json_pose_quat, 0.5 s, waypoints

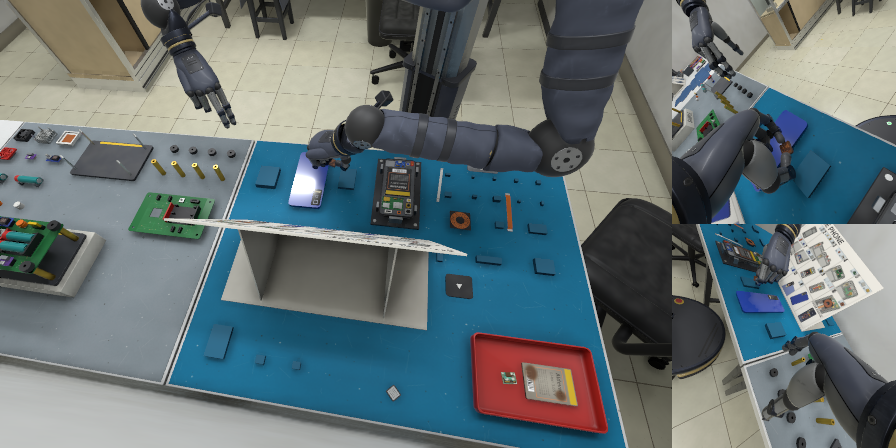R 353 -332 113, 0 1 -100, 29 96 1, 94, tips 15 -8 124, 24 101 126, 6 102 125, -10 40 66, -21 39 60. L 277 -36 48, -7 -1 -100, -12 99 0, 8, tips 18 -31 107, 18 -62 108, 6 -45 63, -10 -43 56, -22 -42 51. Base. Camera 633 324 649, -34 -36 -87, -65 76 -5
{"right": {"position": [0.353, -0.332, 0.113], "rotation": [0.000, -0.149, -0.989, -0.004], "gripper": 0.094, "thumb": [0.015, -0.008, 0.124], "index": [0.024, 0.101, 0.126], "middle": [0.006, 0.102, 0.125], "ring": [-0.010, 0.040, 0.066], "little": [-0.021, 0.039, 0.060]}, "left": {"position": [0.277, -0.036, 0.048], "rotation": [0.034, 0.062, -0.998, 0.002], "gripper": 0.008, "thumb": [0.018, -0.031, 0.107], "index": [0.018, -0.062, 0.108], "middle": [0.006, -0.045, 0.063], "ring": [-0.010, -0.043, 0.056], "little": [-0.022, -0.042, 0.051]}, "base": [0.000, 0.000, 0.000]}

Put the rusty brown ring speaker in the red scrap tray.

{"right": {"position": [0.352, -0.332, 0.112], "gripper": 0.095, "thumb": [0.015, -0.009, 0.124], "middle": [0.006, 0.101, 0.126], "ring": [-0.010, 0.041, 0.066]}, "left": {"position": [0.251, 0.046, 0.078], "rotation": [0.028, 0.065, -0.998, -0.002], "gripper": 0.000, "thumb": [0.018, -0.038, 0.104], "index": [0.019, -0.055, 0.105], "middle": [0.006, -0.045, 0.062], "little": [-0.021, -0.041, 0.052]}, "base": [0.000, 0.000, -0.001]}
